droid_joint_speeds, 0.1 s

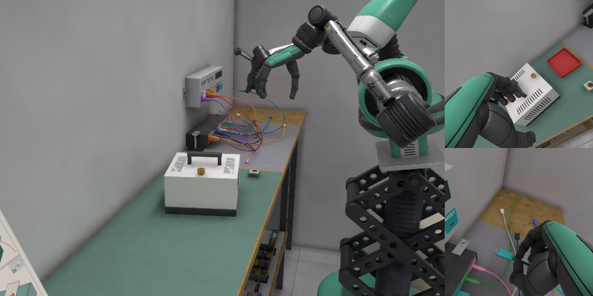R joints 133 48 -125 97 -111 95 -38, 594 -351 171, 34 -5 -94, -6 -100 4, 0, tips 18 37 106, 19 52 108, 7 44 68, -10 41 61, -21 40 55. L joints -28 85 85 131 95 -97 36, 373 331 308, 0 0 -100, -100 0 0, 61, tips 15 -9 125, 21 -85 126, 4 -85 125, -12 -86 122, -27 -87 110. Torso joints 188. Base. Camera 210 1541 538, 24 -92 -30, -97 -26 1

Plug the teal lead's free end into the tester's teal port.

[-0.22, -0.43, 0.09, -0.93, 0.12, -0.15, -0.57, 1.00, 0.000, 0.000, 0.000, 0.000, 0.000, 0.000, 0.000, 0.000, 0.000, 0.000, 0.000, 0.000, 0.000, 0.000, 0.000, 0.00, 0.00, 0.00, 0.00, 0.00, 0.00, 0.00, 0.37, 0.000, 0.000, 0.000, 0.000, 0.000, 0.000, 0.000, 0.000, 0.000, 0.000, 0.000, 0.000, 0.000, 0.000, 0.000, 0.000, 0.000, 0.000, 0.00]
